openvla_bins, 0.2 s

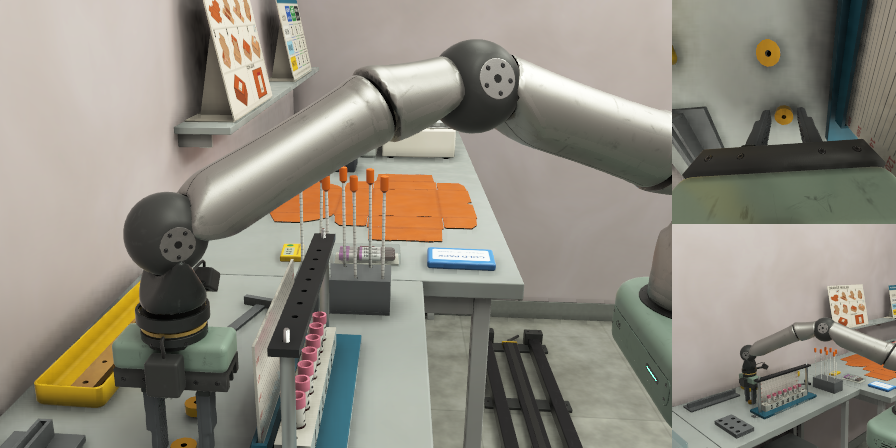R -156 222 705, 0 95 30, 100 3 -9, 38. Camera 442, 0 -95 -30

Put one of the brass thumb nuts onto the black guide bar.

128 130 129 128 128 128 87
